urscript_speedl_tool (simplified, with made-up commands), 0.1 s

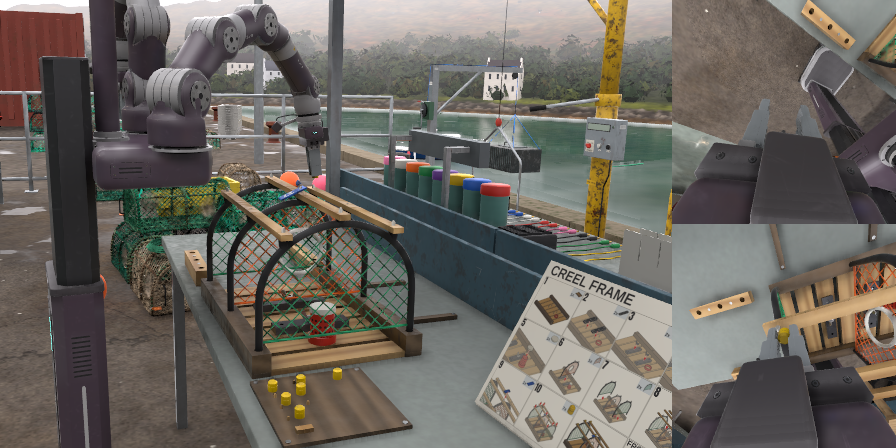R -51 253 1847, 13 99 2, 26 -1 -97, 17. L -614 123 1989, 0 100 1, 64 1 -77, 40. Base. Camera 591, 0 21 98, 100 -2 0

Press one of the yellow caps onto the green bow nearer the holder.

right: speedl(in_tool([-0.002, -0.006, 0.025, 0.00, 0.00, 0.00]), a=5)
right: rq_move(255)
left: speedl(in_tool([0.000, 0.000, 0.000, 0.00, 0.00, 0.00]), a=5)
left: rq_move(146)
set_base([0.000, 0.000, 0.00])
